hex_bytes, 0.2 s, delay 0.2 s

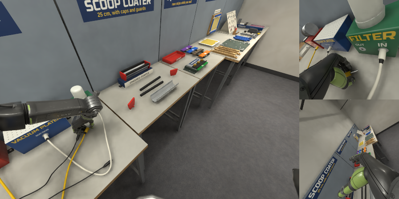R 146 -28 416, -66 19 73, 74 3 67, 96, tips 15 -12 123, 21 106 124, 4 106 125, -13 107 122, -28 104 102. L -340 563 368, 3 100 6, 100 -3 5, 25, tips 15 -27 124, 21 -67 125, 4 -67 126, -12 -67 122, -28 -69 109. Base. Camera 1401, 0 69 72, 100 0 0

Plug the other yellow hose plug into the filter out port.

8017FB7FE8008008000008008008008008008008008008008008008008008008007CF7E8829800800800BBF800800800800800800800800800800800800800800800800800800
